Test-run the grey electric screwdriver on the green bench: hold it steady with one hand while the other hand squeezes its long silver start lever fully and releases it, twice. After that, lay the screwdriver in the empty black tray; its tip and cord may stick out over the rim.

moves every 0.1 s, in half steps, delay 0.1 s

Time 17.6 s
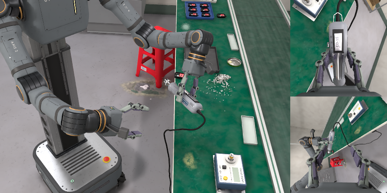C541 R496682424575547547475585454074e404677458 L539704480475583450419454464047e499686561

L525520639499548494500
L525520639499548494500
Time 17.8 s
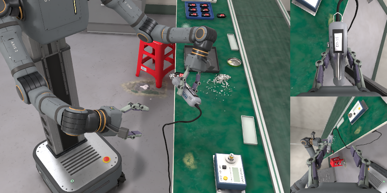C541 R496682424575547547475585454074e404677458 L541706491470583453414455476047e502684571

L525518639499550492500
L523518641499550492500
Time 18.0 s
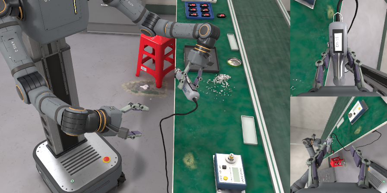C541 R496682424575547547475585454074e404677458 L543708502466583457411457488047e505682579

L523518641499548492500
L523518641499548492500
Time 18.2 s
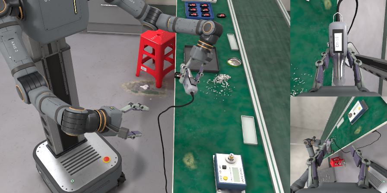C541 R496682424575547547475585454074e404677458 L546711516461584463409460505047e507676590

L523520641497548492500
L523520641497548492500
